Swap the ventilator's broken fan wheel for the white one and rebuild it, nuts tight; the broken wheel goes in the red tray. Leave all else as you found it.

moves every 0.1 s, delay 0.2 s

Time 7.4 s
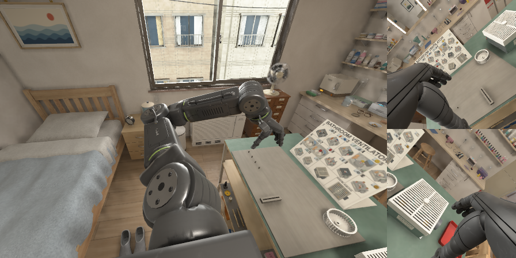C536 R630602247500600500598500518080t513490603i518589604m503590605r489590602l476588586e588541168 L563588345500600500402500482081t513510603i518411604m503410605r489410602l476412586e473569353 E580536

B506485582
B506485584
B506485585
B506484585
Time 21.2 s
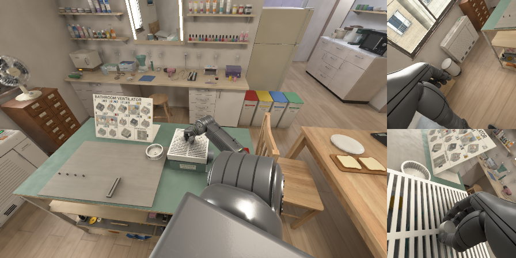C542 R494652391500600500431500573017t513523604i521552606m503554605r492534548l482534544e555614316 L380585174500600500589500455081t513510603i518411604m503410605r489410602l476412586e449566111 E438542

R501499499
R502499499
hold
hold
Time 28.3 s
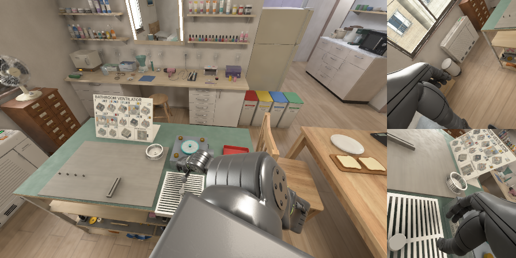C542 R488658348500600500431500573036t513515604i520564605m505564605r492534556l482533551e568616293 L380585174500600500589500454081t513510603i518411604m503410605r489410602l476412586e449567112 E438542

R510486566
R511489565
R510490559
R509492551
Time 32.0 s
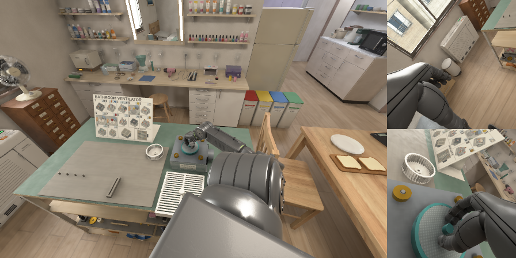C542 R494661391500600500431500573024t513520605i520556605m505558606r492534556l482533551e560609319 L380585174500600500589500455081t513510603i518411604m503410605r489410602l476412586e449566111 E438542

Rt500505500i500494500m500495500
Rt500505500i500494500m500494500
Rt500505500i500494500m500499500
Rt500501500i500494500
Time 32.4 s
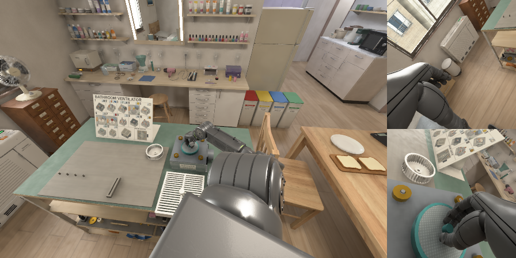C542 R494661391500600500431500573013t513525605i520550606m505552606r492534556l482533551e560609319 L380585174500600500589500455081t513510603i518411604m503410605r489410602l476412586e449566111 E438542

Rt500506498i499497499m500496498r500500499l501500499
Rt501515495i498494497m499491496r500500498l501500498
Rt502521492i498492495m499490495r500500497
Rt502517494i498493497m500493497l501500498
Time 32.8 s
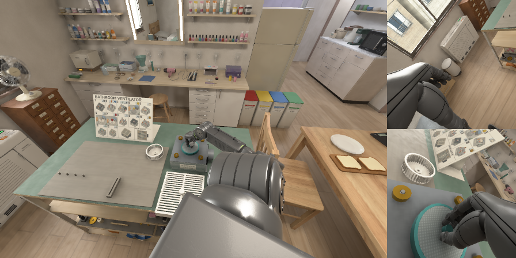C542 R494661391500600500431500573009t512526605i520546606m505550605r492534555l482533550e560609319 L380585174500600500589500455081t513510603i518411604m503410605r489410602l476412586e449566111 E438542

R501498500m500492497r500500498l501500498
R501493500m500491497r500500498
R501486500i499492497r500500498l500500498
R500481499
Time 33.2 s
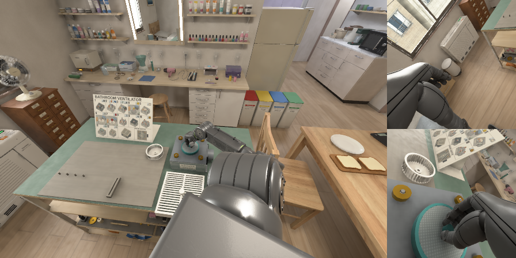C542 R494660391500600500432500573008t513528604i520547605m505550606r492534552l483533547e560608319 L380585174500600500589500455081t513510603i518411604m503410605r489410602l476412586e449566111 E438542

R501478499r500500498l500500498
R504476496500501500500
R508475492500503500500m499491496r500500498l500500498
R518480482500507500500
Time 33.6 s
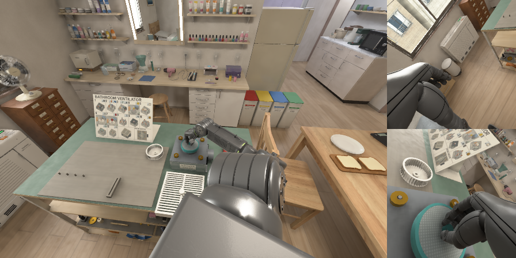C542 R495654390500600500432500573007t513528604i521546605m505550606r492533550l482533545e562607320 L380585174500600500589500455081t513510603i518411604m503410605r489410602l476412586e449566111 E438542

R529489471500512500500t502518494i497492497m500490495r500501498l500501499
R540498460500516500500t502520492i497491496m500488494
R546503454500519500500t502522492m500487494
R549505451499520500500t502522491i498490496r500501499l500501499
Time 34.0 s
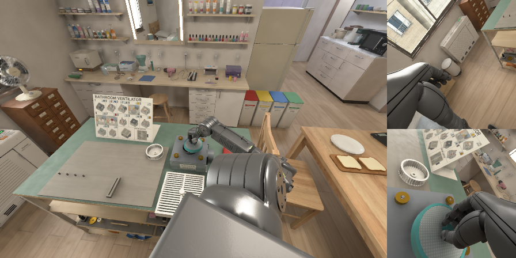C542 R502649383500600500440500580007t513528604i520545605m505550606r492534548l482534544e568608310 L380585174500600500589500455081t513510603i518411604m503410605r489410602l476412586e449566111 E438542

R550506451499521500500
R550508451499521500500
R549511452500521499500e511498428
R544523456500522499500i497492496m498487493r499501499l500501500e500502431
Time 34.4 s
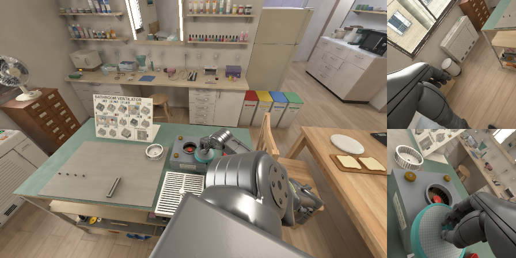C542 R516651369499600500457500590006t513528604i521545605m506550606r492535547l482535543e574610294 L380585174500600500589500455081t513510603i518411604m503410605r489410602l476412586e449566112 E438542

R538536462499522499500e488508437
R529550471499522500500e475517448
R521557479499521500500e468520460
R513557486500518500500e473517476
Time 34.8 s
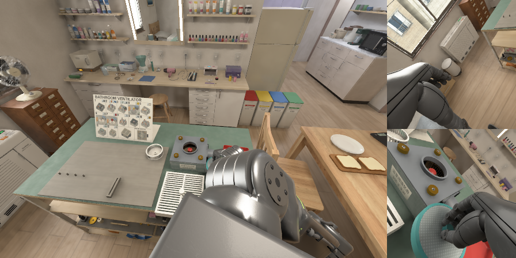C542 R531661355499600500484500599006t513529604i521545605m505550606r491536547l482535543e573612268 L380585174500600500589500455081t513510603i518411604m503410605r489410602l476412586e449566112 E438542

R508551491500515499500e483511490
R504539494e493506500
R502528497e499502504
R501519499e502500506
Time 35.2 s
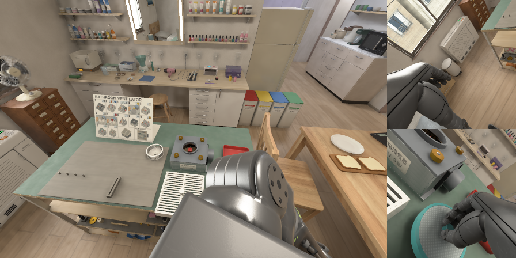C542 R535678351500600500502500600006t513529604i521545605m505550606r491536547l481536543e567616262 L380585174500600500589500455081t513510603i518411604m503410605r489410602l476412586e449566112 E438542

R501514500e503499507
R500509500e503499505
hold
hold
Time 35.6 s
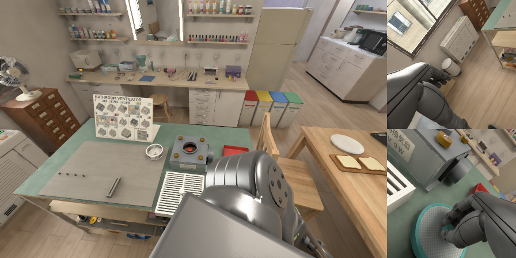C542 R535683351500600500503500600006t513529604i521545605m505550606r491536547l481536543e567616263 L380585174500600500589500455081t513510603i518411604m503410605r489410602l476412586e449566112 E438542

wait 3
R501501502
hold
Rt500521491
hold
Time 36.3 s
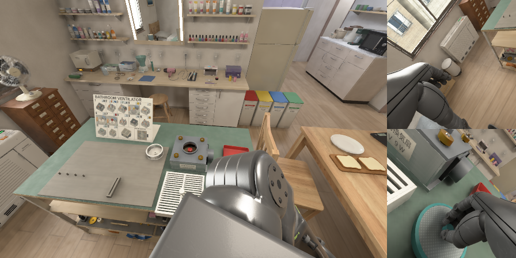C542 R535683351500600500503500600006t513529604i521545605m505550605r491536547l481536543e568616264 L380585174500600500589500455081t513510603i518411604m503410605r489410602l476412586e449566112 E438542

hold
Rt500511496i498496498m500493497
Rt501500500i500501500m500499500e503498503
Rt500499500m500501500
Rt500499500i500501500m500502500
Rt500499500i500502500m500502500
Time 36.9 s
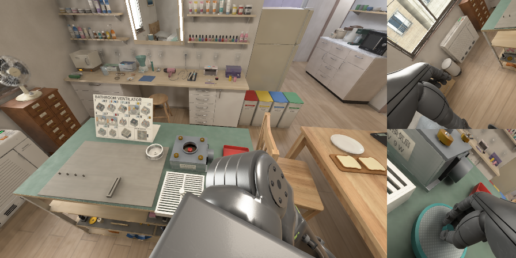C542 R535683351500600500503500600008t514527604i521546605m505550606r491536547l481536543e568616265 L380585174500600500589500455081t513510603i518411604m503410605r489410602l476412586e449566112 E438542

Rt500498500i500503500m500503500
Rt500491500i500512500m500509500r500499503l501498502
R500500501t499485500i500517500m500515500l500499502
Rt499484499i499513500m501513499r500499506l500499503
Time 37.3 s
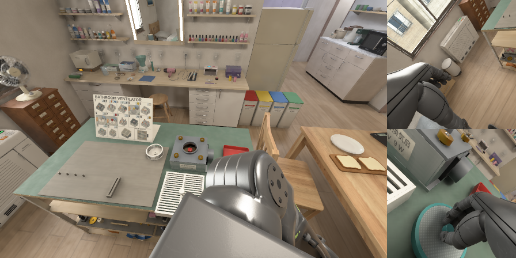C542 R535683351500600500503500600011t514526604i521548605m505552605r491536547l481536543e568616265 L380585174500600500589500455081t513510603i518411604m503410605r489410602l476412586e449567112 E438542

Rt499487499i499506500m501510499r500500504l500499502
Rt500499500m501502500r500500502l501498503
Rt500504500m500497500r500500502l501499503
Rt500506501m500496501l501499502
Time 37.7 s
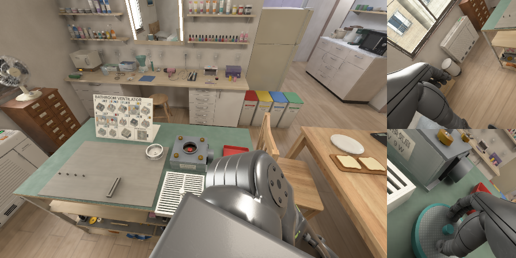C542 R535683351500600500503500600042t513510604i520564605m505567605r491534552l482534546e568616265 L380585174500600500589500455081t513510603i518411604m503410605r489410602l476412586e449567112 E438542

hold
Rr500500501l500500501
Rr500500501
hold
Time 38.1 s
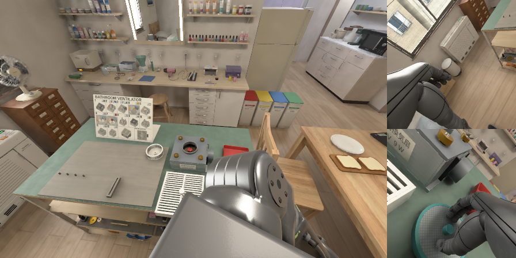C542 R535683351500600500503500600037t513514604i520564605m505564605r491534554l482532548e568616265 L380585174500600500589500455081t513510603i518411604m503410605r489410602l476412586e449567112 E438542

Rr500499501l500500501
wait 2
R500493500t500499500i500501501
R500485501
R500477502500501500500i500501500m500501500
R499471505e510492504
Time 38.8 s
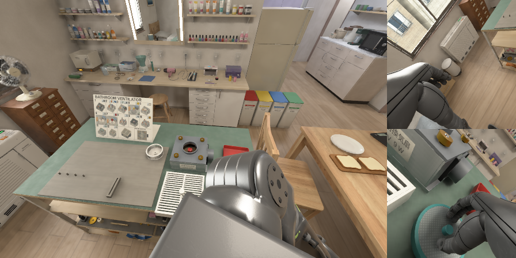C542 R535682351500600500503500600037t513515605i520564606m506564606r491533556l482532550e569616265 L380585174500600500589500455081t513510603i518411604m503410605r489410602l476412586e449566112 E438542

R496465514500504500500e509495514
R492459524500508500500e511495530
R487456535500511501500e504502542
R483457543499514501500e494509551
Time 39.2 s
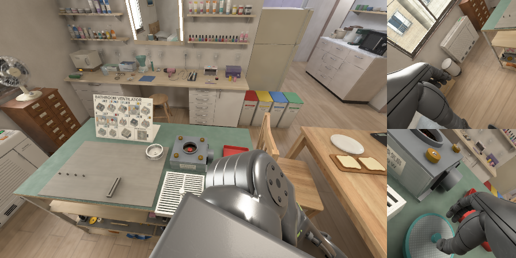C542 R534671355500600501507499600038t513514605i520565605m506565606r491533556l482532550e572613269 L380586174500600500589500455081t513510603i518411604m503410605r489410602l476412586e449567112 E438542

R480463551500515500500
R478471557500516500500
R476481561500515500500e467513567
R475487563500515500500e486485584
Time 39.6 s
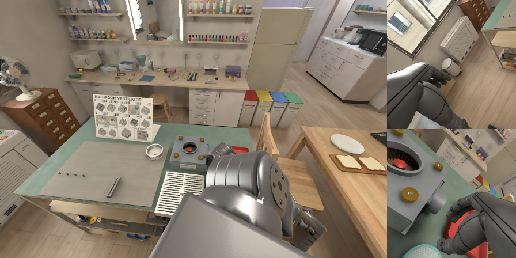C542 R528659367500600500520500598038t513514605i520565605m506565606r491533556l482532550e570616281 L380585174500600500589500455081t513510603i518411604m503410605r489410602l476412586e449566112 E438542

R475492564500515500500e498459596
R477493563500515500500e496448594
R480494558500514500500e484456578
R483494550501512500500e476468558
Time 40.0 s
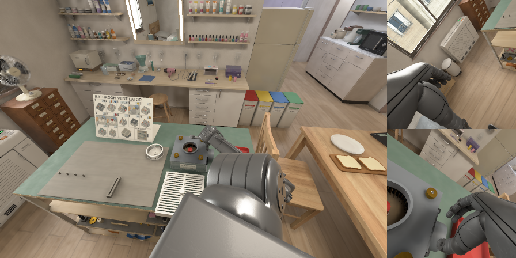C542 R520655388499600499537501593038t513514605i520565605m506565606r491533556l482532550e564614306 L380585174500600500589500454081t513510603i518411604m503410605r489410602l476412586e449567111 E438542

R487494538501510500500e477477542
R490495527501507500500e482481530
R495497516e489487518
hold
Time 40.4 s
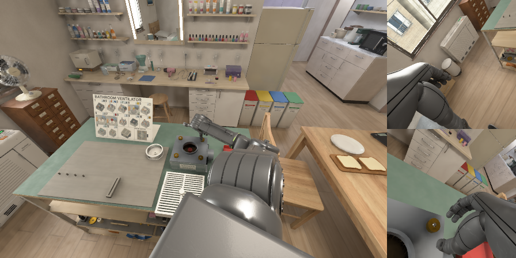C542 R514654403500600500549500587038t513514605i520565605m506565606r491533556l482532550e557602328 L380585174500600500589500455081t513510603i518411604m503410605r489410602l476412586e449566111 E438542

hold
hold
hold
hold
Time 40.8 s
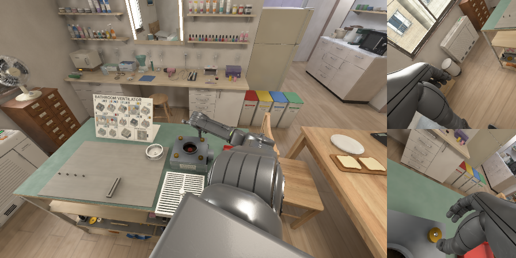C542 R513654406500600500551500586038t513514605i520565605m506565606r491533556l482532550e554599333 L380585174500600500589500455081t513510603i518411604m503410605r489410602l476412586e449566111 E438542

hold
hold
R501499498
hold
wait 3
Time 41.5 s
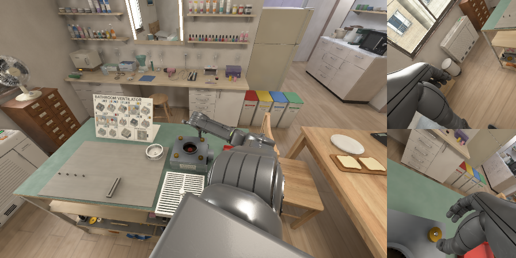C542 R513654406500600500551500586038t513514605i520565605m506565606r491533556l482532550e555599332 L380585174500600500589500455081t513510603i518411604m503410605r489410602l476412586e449566111 E438542

R500507500e499497503
R500514500e498495505
R500521500e496499504
R501523500e494504501
R501523499e493507499
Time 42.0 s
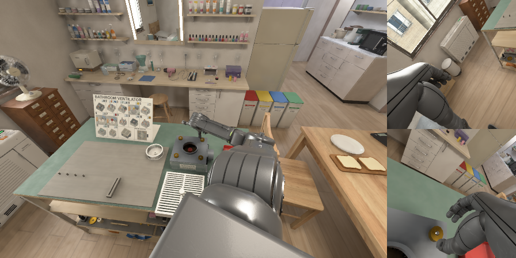C542 R513656406500600500551500586038t513514605i520565605m506565606r491533556l482532550e554598333 L380585174500600500589500455081t513510603i518411604m503410605r489410602l476412586e449567111 E438542

R501519499
R501513499
hold
hold
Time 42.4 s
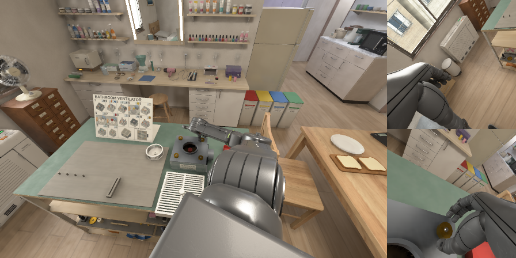C542 R513664406500600500551500586038t513514605i520565605m506565606r491533556l482532550e552600333 L380585174500600500589500455081t513510603i518411604m503410605r489410602l476412586e449566111 E438542

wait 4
R501499500
hold
hold
R501499499t500505500i500495500m500494500
hold
Rt500505500i500495500m500494500
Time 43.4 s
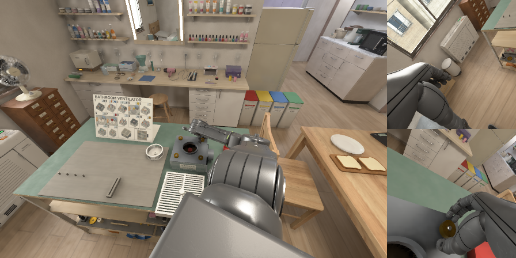C542 R513665406500600500551500586038t513514605i520565605m506565606r491533556l482532550e552600333 L380586174500600500589500455081t513510603i518411604m503410605r489410602l476412586e449566111 E438542

Rt500505500i500495500m500494500
R501499500t500505500i500495500m500494500
R501499500500499500500t500505500i500495500m500499500
Rt500500499m500500499
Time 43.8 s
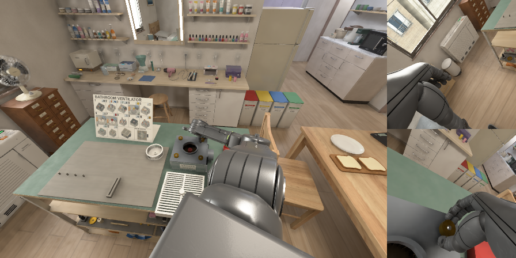C542 R513665406500600500551500586026t513520605i520559605m506558606r491533556l482532550e552600333 L380586174500600500589500455081t513510603i518411604m503410605r489410602l476412586e449566111 E438542

R501499499500498500500t501513496i499494498m499492497r500500499l500501499
R501499499500496500500t502525491i498489496m499486494r500500497l501500498
R501499499500493500500t502525491i498489496m499486495
R501499499500486500500i498489496l501501498
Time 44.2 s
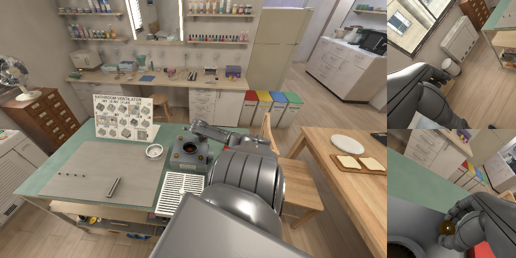C542 R513665406500600500550500587021t513522604i520556605m505556605r491533555l482533549e553600333 L380586174500600500589500455081t513510603i518411604m503410605r489410602l476412586e449566111 E438542

R501499499500479500500t502524491r500500498l501500498
R501499499500474500500t502526490i498488496r500500498
R501499499500473501500r500500498l500500498
R501499499500480501500t501528488i498486495m501486493r500500498l500500498
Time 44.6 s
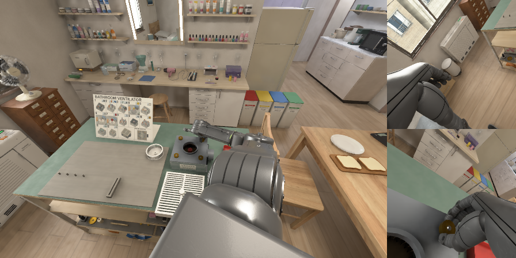C542 R513665406500600500538500592019t514523604i520555605m504555605r491533553l483533547e555598332 L380586174500600500589500455081t513510603i518411604m503410605r489410602l476412586e449566111 E438542

Rt501531486i498484495m500484493r500500498
Rt501532485i498483494m500483492r500501498l500501498
Rt499526490i499487496m500487494r500501498
R500499500t499523491i499489496m501489495
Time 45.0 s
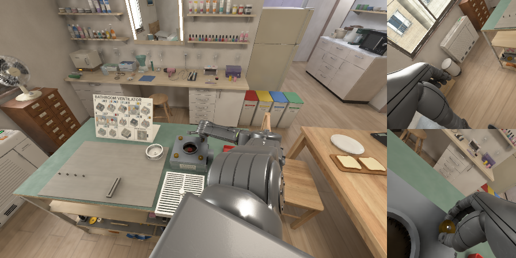C542 R513665406500600500515500599019t514523604i519555605m505555605r492533550l482533545e560594332 L380585174500600500589500455081t513510603i518411604m503410605r489410602l476412586e449566111 E438542

Rr500501499l500501499
Rr500501499
Rt500512497i499495499m500494498
Rt501500500i500500501m500499500r500499500l500499501
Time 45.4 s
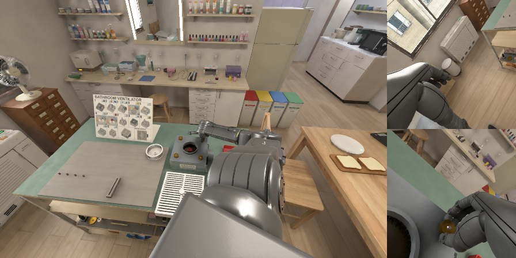C542 R513665406500600500514500599019t513523604i521555605m504555605r492534548l482534543e560594332 L380585174500600500589500455081t513510603i518411604m503410605r489410602l476412586e449566111 E438542

R501498499t501499500i500501500m500501500r500499501
Rt500499500i500502500m500501500
Rt500499500i500502500m500502500
Rt500498500i500503500m500502500
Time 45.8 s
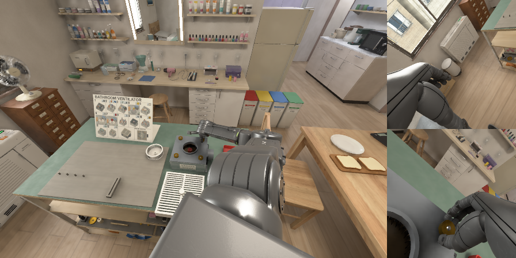C542 R513664406500600500514500599023t513521604i521556605m504557606r492534548l482534544e560594332 L380585174500600500589500455081t513510603i518411604m503410605r489410602l476412586e449566111 E438542

Rt500495500i500505500m500506500r500500502l500500501
Ri499504500l500500503
Rt500497500m501503500r500500504
Rl501498503
R498500500l501499503
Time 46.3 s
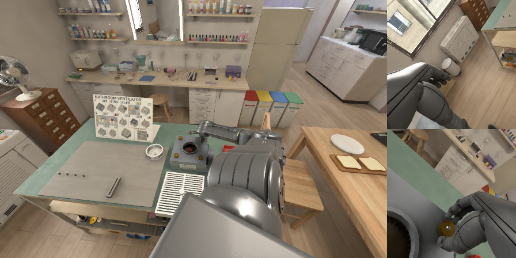C542 R513664406500600500514500599033t513517604i521562605m504563606r492534550l481534546e560594332 L380586174500600500589500455081t513510603i518411604m503410605r489410602l476412586e449566111 E438542

R495500501r500500502
R492500505
R492499512r500500502l500500501
R497499513
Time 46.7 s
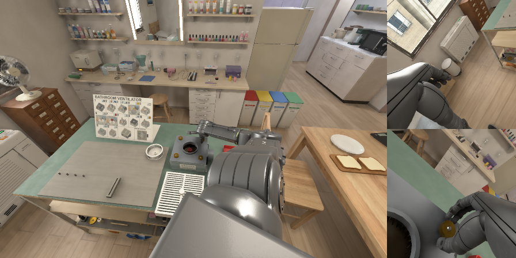C542 R512664406499600500514500599033t513516604i520562605m505563606r492534553l482532549e560594332 L380585174500600500589500455081t513510603i518411604m503410605r489410602l476412586e449566111 E438542

R507499507
R516499501t499501500
R522499498e513491497
R521499495t495504500e515491496
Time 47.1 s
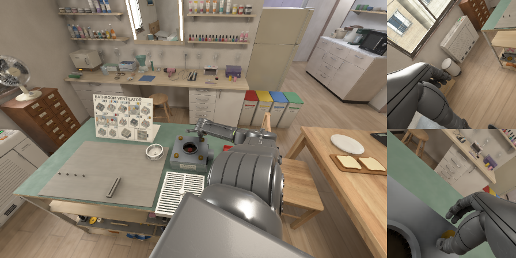C542 R511664410500600499514501599035t514514605i520562605m505563606r492534555l482532550e557595334 L380586174500600500589500455081t513510603i518411604m503410605r489410602l476412586e449566111 E438542

R516500489t493507499
R509500483t494509499
R502500479t498504499
R494499482t501500500
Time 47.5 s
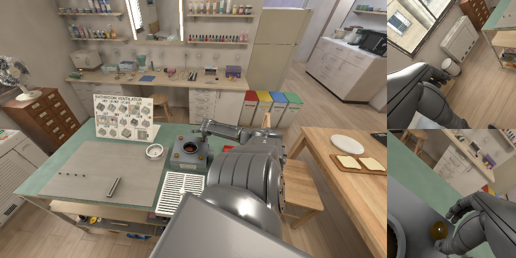C542 R517664408499600500514500599033t512516605i520562605m505563606r492534555l482532550e562592332 L380585174500600500589500455081t513510603i518411604m503410605r489410602l476412586e449566111 E438542

R486499490
R479499498
R473499501t501499500
R476500504i501492499
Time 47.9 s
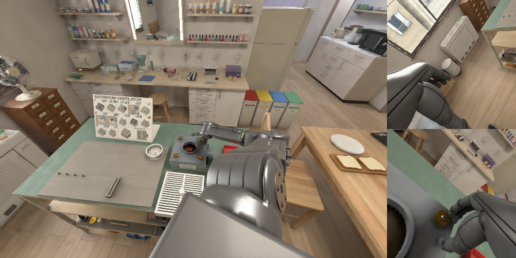C542 R515664403500600500514500599034t512518604i519567606m505563606r492534555l482532550e563593331 L380585174500600500589500455081t513510603i518411604m503410605r489410602l476412586e449566111 E438542

R484499510i500492499m501496499
R494499515i500497499m501493498
R502498519i500501500m500493498
R509499516m500499499
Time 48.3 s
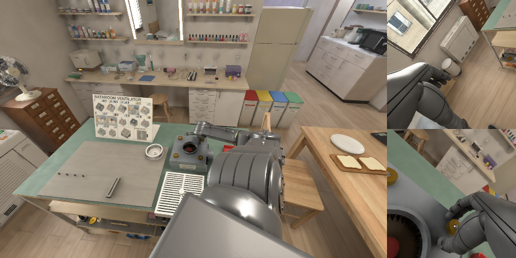C542 R509664404500600500514500599034t512517604i520561605m505566606r492534555l482532550e559595332 L380585174500600500589500455081t513510603i518411604m503410605r489410602l476412586e449566111 E438542

R516500508m500501500
R520500502e510491499
R523499498m500501501
R522499495t495502500
